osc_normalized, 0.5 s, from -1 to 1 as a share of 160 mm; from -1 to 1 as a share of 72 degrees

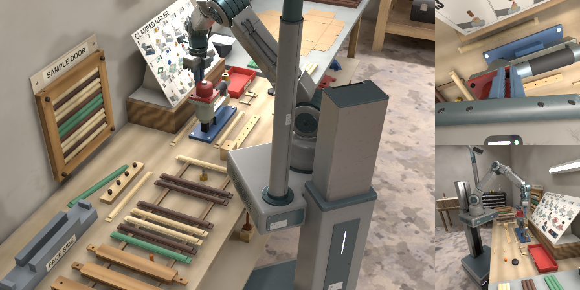R 542 197 191, 0 0 -100, 54 -84 0, 7. Base. Camera -1114 654 1179, 77 -24 -59, -31 -95 -1

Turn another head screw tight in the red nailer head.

[0.005, -0.027, -0.001, 0.002, -0.002, -0.828, 1.00, 0.000, 0.000, 0.000]
